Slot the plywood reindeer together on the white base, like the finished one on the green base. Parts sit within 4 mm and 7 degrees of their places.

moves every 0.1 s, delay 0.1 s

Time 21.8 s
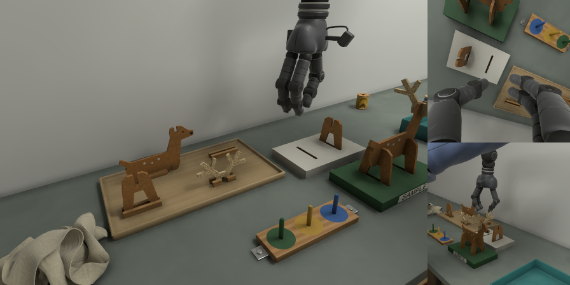C527 R544555402494600495434492425040t500468676i515531678m485531678e653445429

R450498478500479500500e444491494
R450499478501479500500e445493492
R450499477501479500500e446492489
R451499477501479500500e446494487
R451498478501479500500e447495484
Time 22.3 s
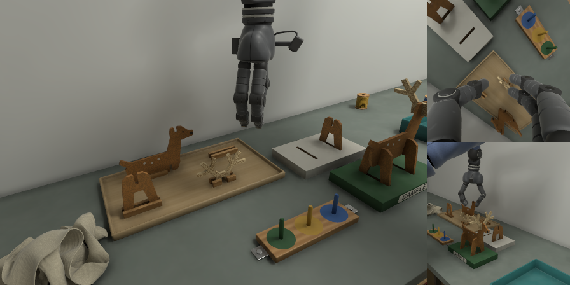C527 R517555390497600494469494405040t500468676i515531678m485531678e620438423

R451499477501479500500e448495481
R451499477501479501500e449496479
R451499478501479501500e450497477
R452499478501479500500e450498474
R453499478501480500500e452499473
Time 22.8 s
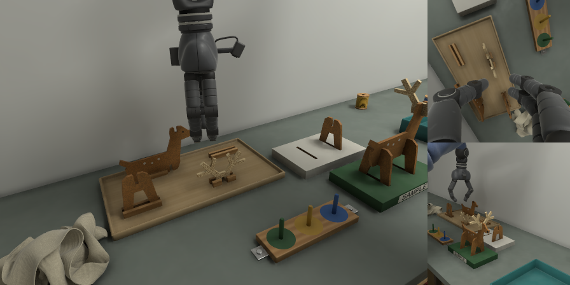C527 R489555378500600495510495401040t500468676i515531678m485531678e590434410

R454498479501481501500e456499472
R459498481501485501500e461501474
R464499483501489501500e466503477
R470502485501493501500e472506481
R475505488501496501500e476508485
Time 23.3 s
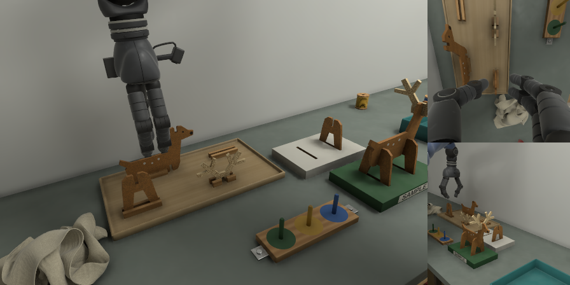C527 R466555367502600496541496409040t500468676i515531678m485531678e567433394

R484509492500498501500
R492511495500499501500
R497510498
R500507499
R501503498
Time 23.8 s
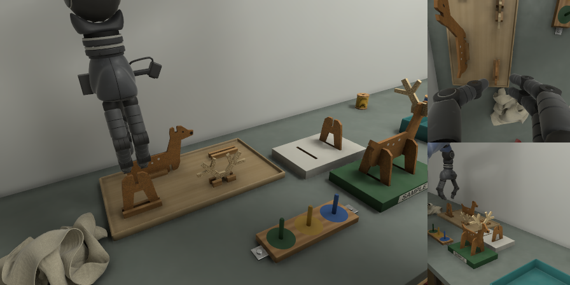C527 R458560363502600497545496411040t500468676i515531678m485531678e559437389

hold
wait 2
R500499499
hold
hold
R500502499t500504500i500496500m500495500
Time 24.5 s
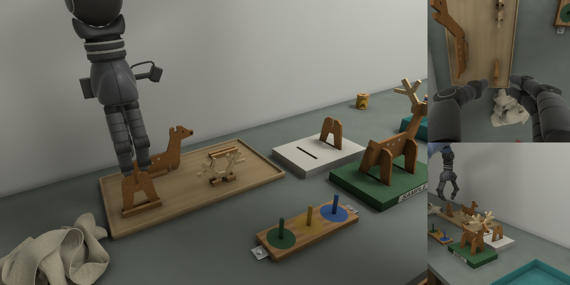C527 R458561363501600497545496411040t500468676i515531678m485531678e559438390

R500506499t500511500i500488500m500488500
R499512499t500511500
R499517500t500504499i500496499m500496499
R499521500500500499500t500502500i500497500m500497500
R500523499t500503499i500497499m500496499
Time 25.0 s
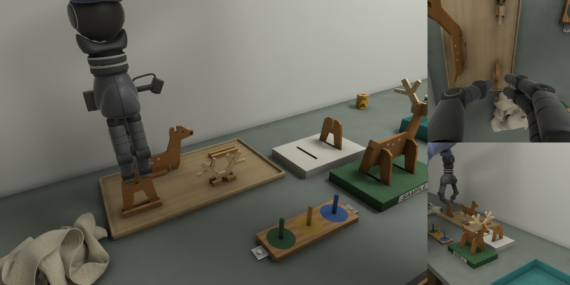C527 R457568364502600497545496411021t500478676i515521678m485520678e557441391

R500520499t500510497i500492498m500492498
R500515499t500503501i500496500m500495500e496510502
R500509499t500501502i500497501m500497501e496506500
R500505498t500501502i500498501m500498501
R500502498t500504500i500496500m500496500
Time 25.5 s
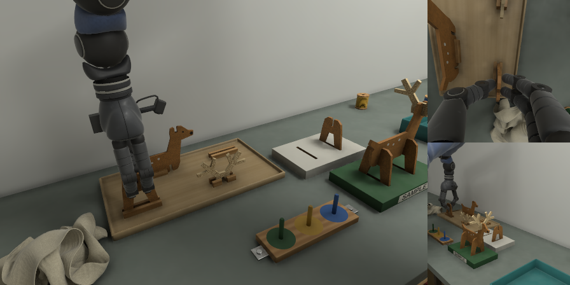C527 R457577364502600497545496411010t500482677i515515678m485514678e554447392

R500500499t500505500i500496500m500495500
Rt500505500i500496500m500495500
Rt500499500i500496500m500501500
Rt500507497i500496498m500495497
Rt500515493i500491496m500489495
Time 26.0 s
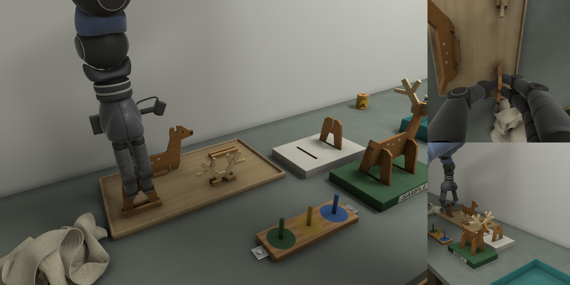C527 R457577364502600497545496411004t500485677i515511678m485512678e554447392

Rt500521490i500487494m500484493
hold
Ri500486494
R500496499
R500491499
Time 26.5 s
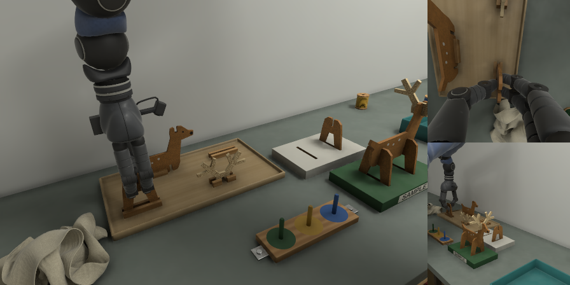C527 R457577364502600497545496411000t500488676i515511678m485510678e554447392

R500485498
R501481499
R502475500
R505470501500502500500
R513466504500505500500e517483503
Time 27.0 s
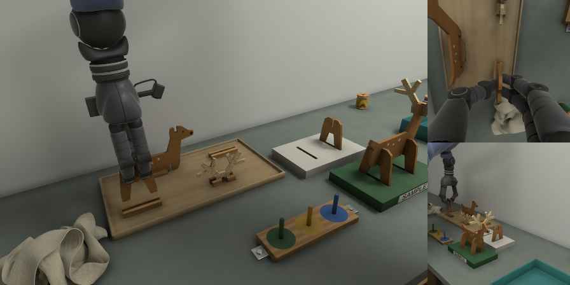C527 R458568364502600497544496410000t500488676i515511678m485510678e556443391

R522467508500509500500e525482509
R533475512500515500500e532489519
R541485516500519500500e538497527
R545493518500522500500e542502530
R547497518499523499500e543505530
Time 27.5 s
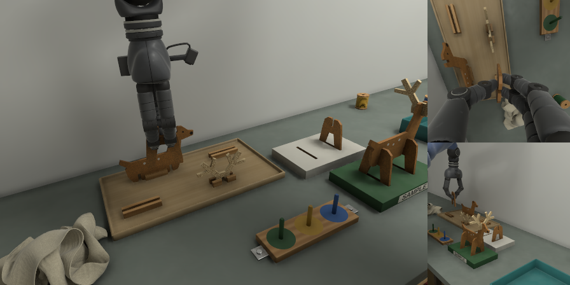C527 R474555371500600497520497402000t500488676i515511678m485510678e573434400

R548499518499523499500e543507529
R548499518500523499500e544507527
R548499517500523499500e545507524
R548499517500523499500e547508522
R548499518500523499500e548508519
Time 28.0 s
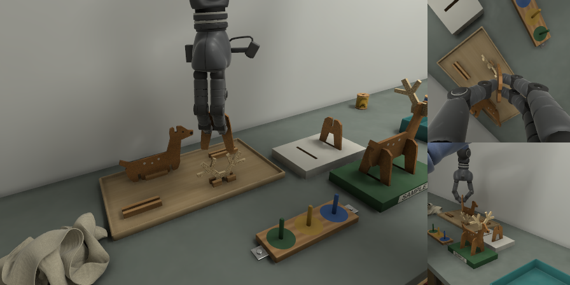C527 R501555383498600496475496403000t500488676i515511678m485510678e599437416

R548498519500523499500e549508517
R547498518500523499500e549509516
R547499517500523499500e549510514
R548499518500523499500e550510511
R548499518500523499500e552511509
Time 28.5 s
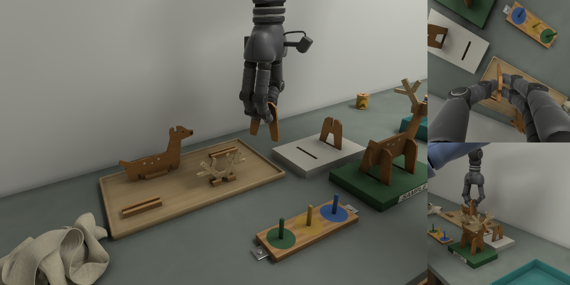C527 R527555394497600497435496424000t500488676i515511678m485510678e627441426

R546499517500522499500e549513507
R542502515500520499500i500485493e545514506
R535509513500515499500e536515505
R527517510501510499500
R518521506501506499500
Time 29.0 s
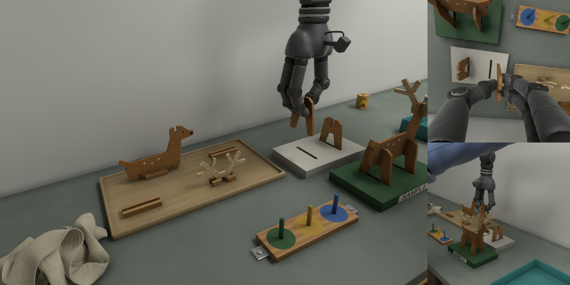C527 R550558404496600498413496451000t500488676i515510677m485510678e654447430

R510522502500503499500
R504519500
R502515499
R501510499
R500506499
